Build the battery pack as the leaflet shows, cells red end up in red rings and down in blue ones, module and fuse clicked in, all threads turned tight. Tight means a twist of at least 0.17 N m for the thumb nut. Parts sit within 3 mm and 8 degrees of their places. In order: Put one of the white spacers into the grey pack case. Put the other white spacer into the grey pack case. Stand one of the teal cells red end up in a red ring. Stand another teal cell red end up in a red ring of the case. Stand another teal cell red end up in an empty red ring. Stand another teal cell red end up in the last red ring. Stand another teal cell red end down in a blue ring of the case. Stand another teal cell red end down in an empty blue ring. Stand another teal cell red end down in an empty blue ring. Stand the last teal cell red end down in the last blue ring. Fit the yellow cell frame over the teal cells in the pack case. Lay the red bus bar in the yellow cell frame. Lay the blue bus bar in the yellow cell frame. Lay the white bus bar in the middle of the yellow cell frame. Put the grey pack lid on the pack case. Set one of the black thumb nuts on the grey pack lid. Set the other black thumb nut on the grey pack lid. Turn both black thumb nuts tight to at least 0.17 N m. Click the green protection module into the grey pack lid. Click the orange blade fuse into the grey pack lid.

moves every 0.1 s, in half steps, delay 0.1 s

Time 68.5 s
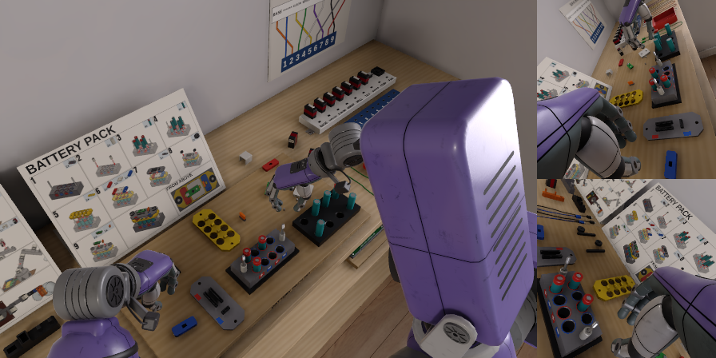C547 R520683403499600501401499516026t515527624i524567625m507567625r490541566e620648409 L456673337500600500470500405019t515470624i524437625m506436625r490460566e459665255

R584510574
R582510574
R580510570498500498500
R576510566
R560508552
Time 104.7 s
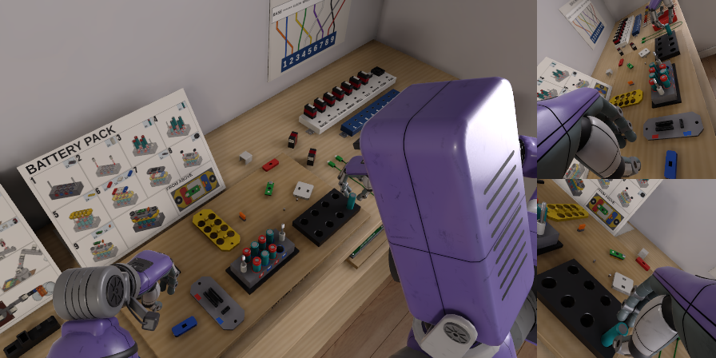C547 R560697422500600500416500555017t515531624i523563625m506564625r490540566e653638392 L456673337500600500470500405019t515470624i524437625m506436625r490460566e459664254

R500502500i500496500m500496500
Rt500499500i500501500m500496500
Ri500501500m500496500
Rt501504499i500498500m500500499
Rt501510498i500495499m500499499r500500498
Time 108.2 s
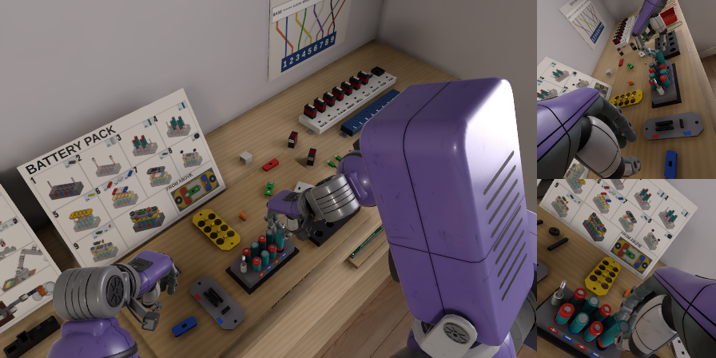C547 R512687384500600500429500571010t515534624i524561625m507559624r490543556e591646411 L456673337500600500470500405019t515470624i524437625m506436625r490460566e459664254

hold
R502504500
R502508502
R502510502
R500508500
R500508500502500500500
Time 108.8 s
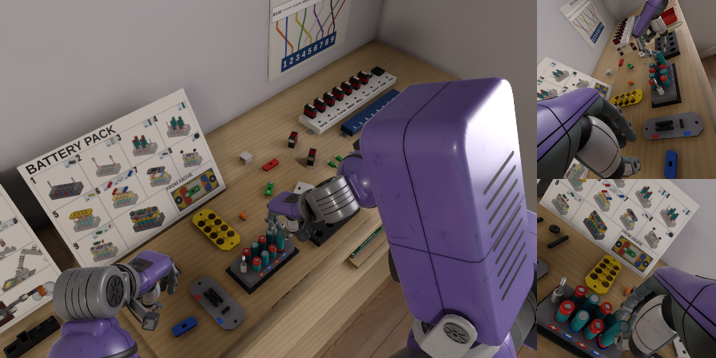C547 R512689385500600500429500571010t515534624i524561625m507559624r490543556e592647411 L456673337500600500470500405019t515470624i524437625m506436625r490460566e459664254

R500508500
R500510500
R500512500e500498500
R500512500
R500510500
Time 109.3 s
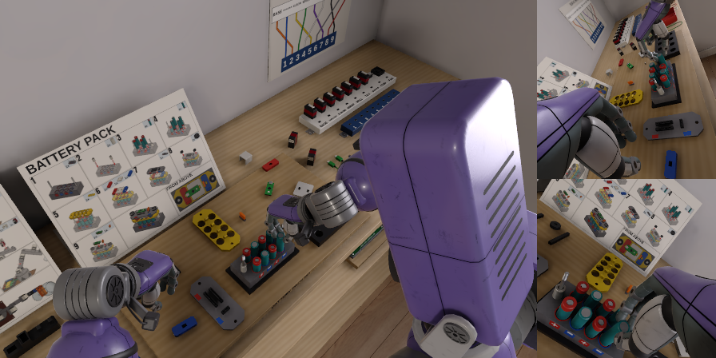C547 R512692385500600501429499571010t515534624i524561625m507559624r490543556e592647411 L456673337500600500470500405019t515470624i524437625m506436625r490460566e459664254

R500512500
R500512500
R500512500
R500512500
R500510500
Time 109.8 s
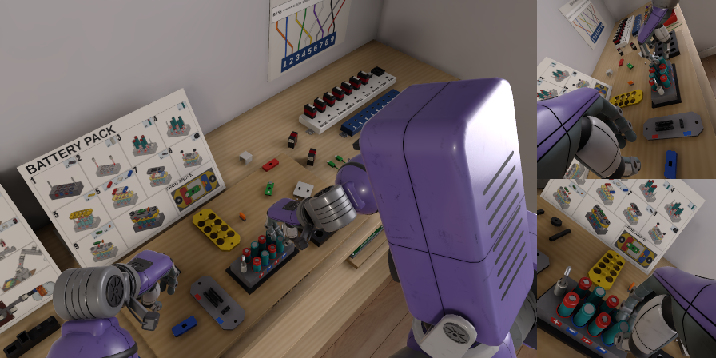C547 R512695385500600501429499571010t515534624i524561625m507559624r490543556e592649411 L456673337500600500470500405019t515470624i524437625m506436625r490460566e459664254

R500508500t502507498i498495499m500498499
R500506500t501503500i499498500m500499500
R500504500t500499500i500501500m500501500
Rt500499500m500501500
Rt500498500i500502500m500502500
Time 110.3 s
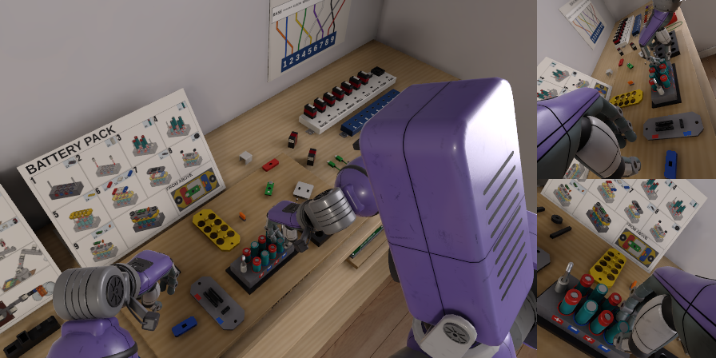C547 R512696385500600501429499571014t515532624i524562625m507560625r490543556e592650411 L456673337500600500470500405019t515470624i524437625m506436625r490460566e459664254

Ri500502500m500502500
Rm500502500
Ri500500499m500502500
R500498500i500499500
R500490500
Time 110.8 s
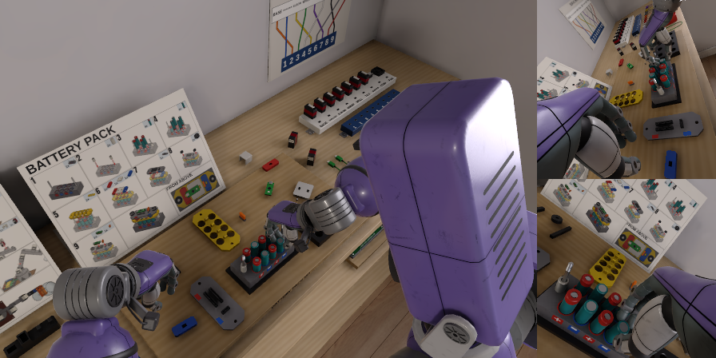C547 R512696385500600501429499571016t515531624i524563625m507562624r490543556e592650411 L456673337500600500470500405019t515470624i524437625m506436625r490460566e459664254

R500480500t500497499i500502500m500503500
R500476500t500491500i500508500m500508501r500498504
R500478500t500489500i500510500m500510501r500497506
R500488500r500497507
Rm500504500r500499506
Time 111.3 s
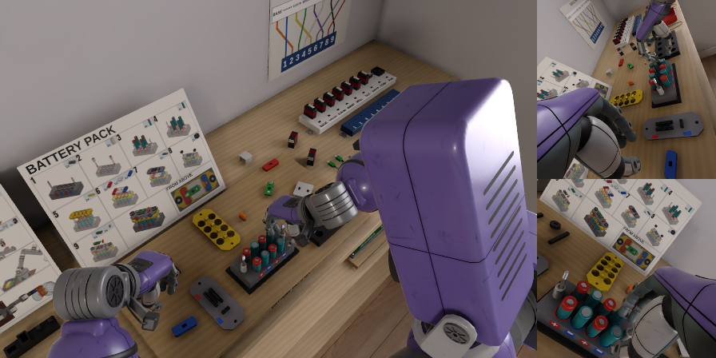C547 R513692385500600501429499571036t515521624i524573625m507572625r490540561e592647411 L456673337500600500470500405019t515470624i524437625m506436625r490460566e459664254

hold
Rr500501502
Ri500501500
Rt500496501i499505501m499496498
Rt500487502i497516502m498483487r500500501
Rt500476500i494525500m499471468
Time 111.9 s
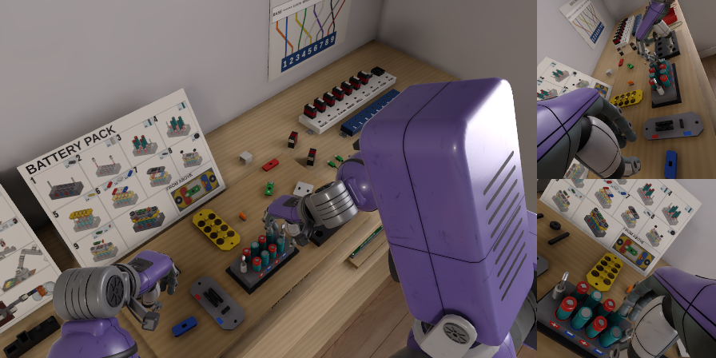C547 R512691385500600501429499571041t515517625i524577626m506571624r490540565e592647411 L456673337500600500470500405019t515470624i524437625m506436625r490460566e459664254

Rt500474498i493524497m500477459
Rt500481497i494515496m501489466
Rm501497485
Rm501499494
Ri500501500m500500497
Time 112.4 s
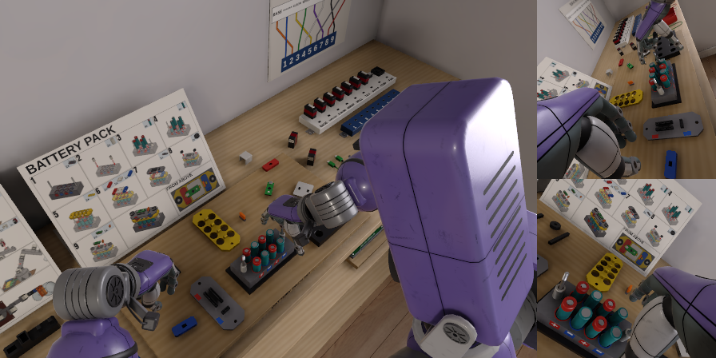C547 R512691385500600501429499571070t515489623i515605624m506543577r490540566e592647411 L456673337500600500470500405019t515470624i524437625m506436625r490460566e459664254

Rm500501497
hold
hold
hold
R500488500500496500500t500507501i500497501
R498478500500490500500t500513502i500492502
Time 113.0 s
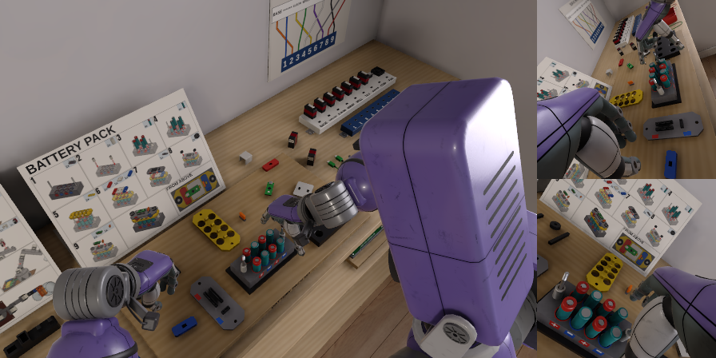C547 R512691385500600501429499571071t515488623i515606624m506544574r490540566e592647411 L456673337500600500470500405019t515470624i524437625m506436625r490460566e459664254

R492470504500478500500t500514500i500487502
R484472508500468500500t500512495i500486497
R474482514498464500500t500511489i500489494e516484502
R466494516498462500500t501511484i500490487
R464504518500464500500t501510487i501489485
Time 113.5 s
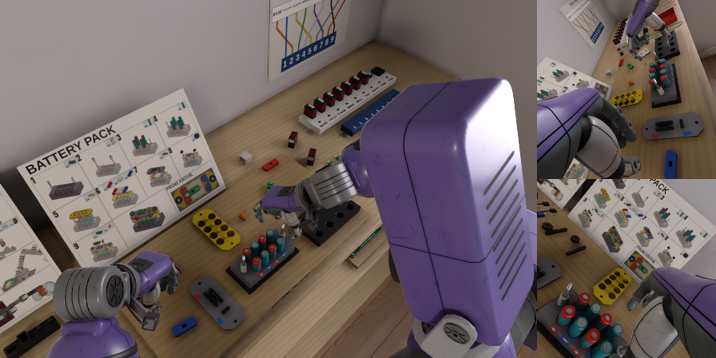C547 R508685387500600501414500552040t515510617i515586621m506544574r490540566e595644412 L456673337500600500470500405019t515470624i524437625m506436625r490460566e459664254

R464510516500462500500t501511492i501490489
R464514516500462500500t501510497i501490495
R466518514500464500500t501511499i501490499
R468520514500462502500t500502500i500499499
R468520516498462502500t500499499i500499499m500500499r500500498
